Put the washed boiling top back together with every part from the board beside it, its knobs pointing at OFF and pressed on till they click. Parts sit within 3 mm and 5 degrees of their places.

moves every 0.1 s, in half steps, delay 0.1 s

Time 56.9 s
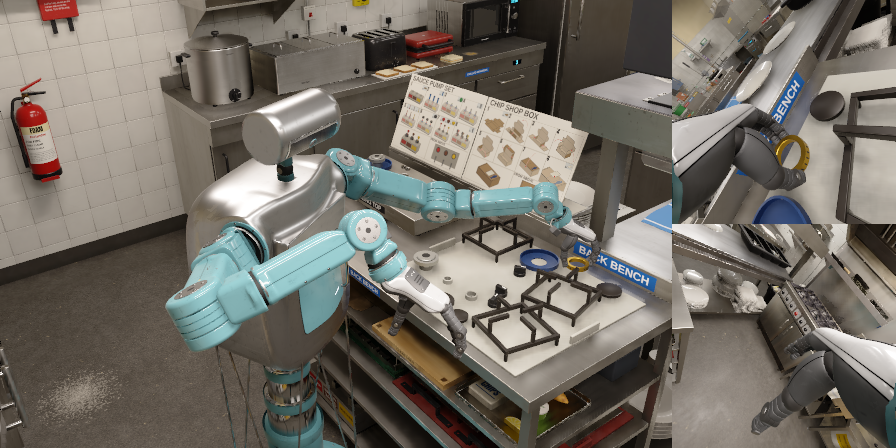C528 R530671466500600500589500454096t515488623i521606624m504606625e442644453 L655736626500600500400500492052t515487624i521419625m504420625e561697645

L437458585500478500500
L436462587500478502500
L436468589500478502500
L436470591500478502500
L434474590500476502500
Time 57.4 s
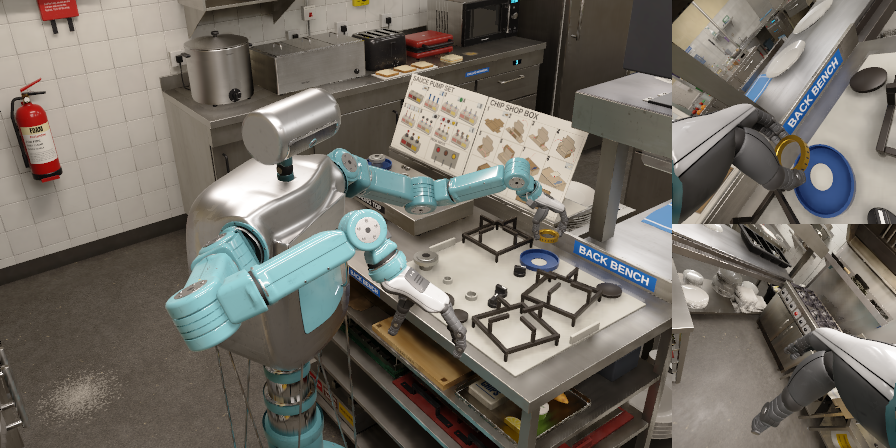C528 R530671466500600500589500454096t515488623i521606624m504606625e442644453 L639726648501600500404501473052t515487624i521419625m504420625e550701667

L434474590500476500500
L434476590500476500500
L434478590500476502500
L434480590500476502500
L434482592500478502500
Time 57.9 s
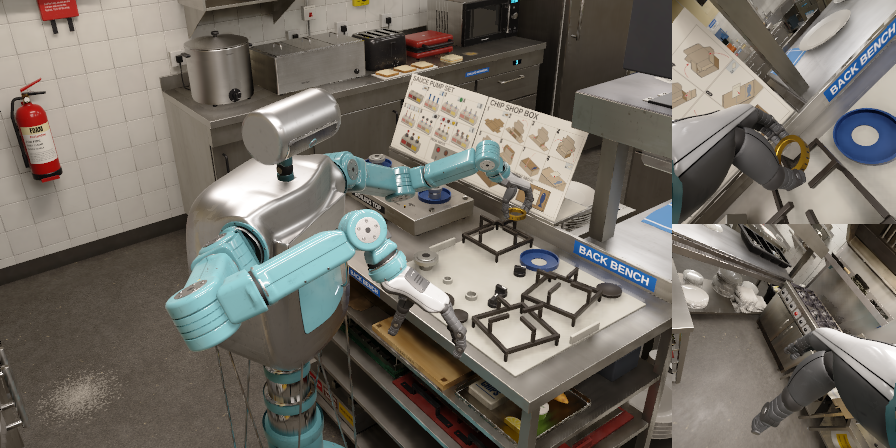C528 R530671466500600500589500454096t515488623i521606624m504606625e442644453 L621719671501600500411500454052t515487624i521419625m504420625e536700684

L434484592500478502500
L434486592502476502500
L434486592502476500500
L433486594502476500500
L431488594500476502500
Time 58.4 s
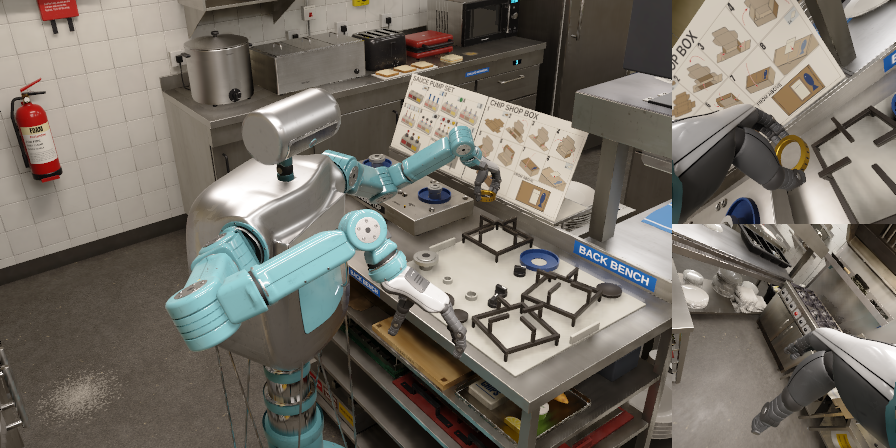C528 R530671466500600500589500454096t515488623i521606624m504606625e442644453 L604715695501600500423500437052t515487624i521419625m504420625e523704690

L431490594500476502500
L431490594500474502500
L433490594502474500500e464504510
L434492592502476500500e466500510
L432494592500476502500e471500508
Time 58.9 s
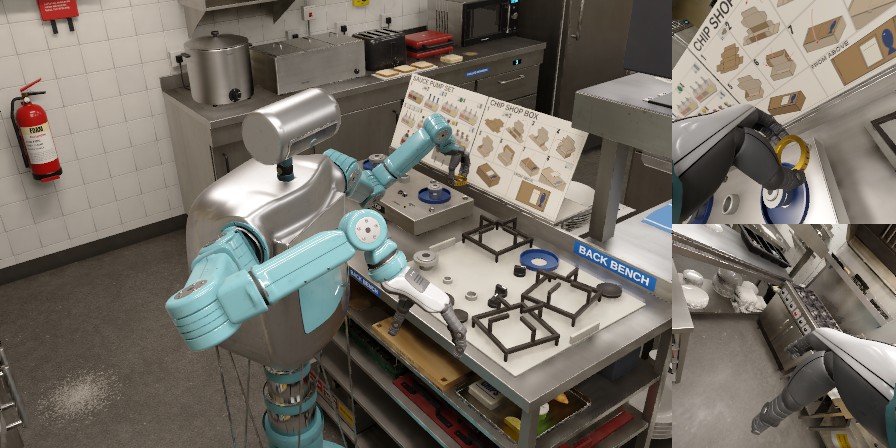C528 R530671466500600500589500454096t515488623i521606624m504606625e442644453 L587712719501600500438500421052t515487624i521419625m504420625e513707692

L432494592500476502500e475498509
L434494592502476500500e476494511
L434494590502478500500
L432494590502476500500
L434496590500476500500
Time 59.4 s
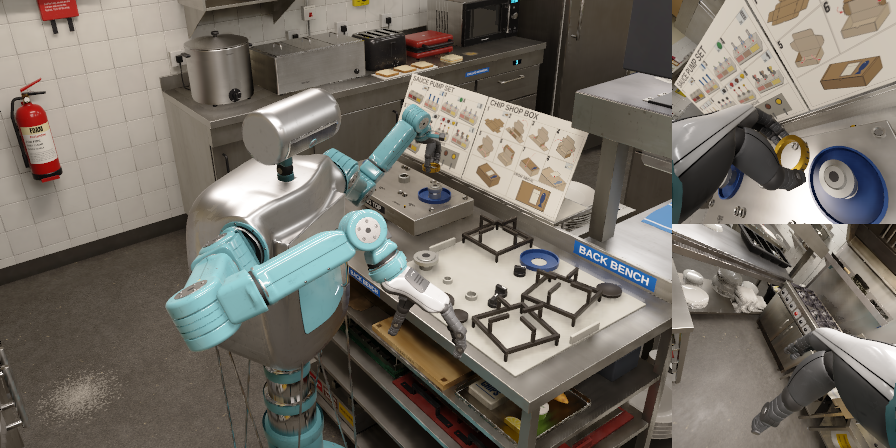C528 R530671466500600500589500454096t515488623i521606624m504606625e442644453 L569710743501600500456500410052t515487624i521419625m504420625e507706695

L434498590500476502500
L434498590502478502500
L434500590502478500500
L434502592502476500500
L434504592502476500500
